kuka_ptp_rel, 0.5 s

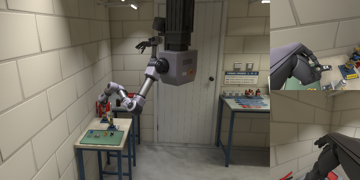R joints 61 -20 117 -5 -110 26, 579 -121 690, 45 50 -74, 89 -24 38, 96, tips 15 -12 123, 26 105 124, 5 106 125, -16 106 122, -40 102 103. L joints -7 40 122 18 -74 81, 476 416 277, 30 -36 -89, -64 -76 9, 11, tips 14 -28 124, 22 -63 125, 5 -45 63, -12 -43 56, -28 -40 51. Torso joints 681. Base. Camera -1016 1383 912, 71 -64 -28, -67 -74 -2

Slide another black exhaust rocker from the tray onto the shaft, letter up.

R: PTP_REL {A1 -0.07, A2 -0.17, A3 0.01, A4 -0.15, A5 0.06, A6 -0.03}
L: PTP_REL {A1 6.87, A2 -20.99, A3 1.45, A4 -14.53, A5 -9.92, A6 -12.13}
L: GRIP(0.0)
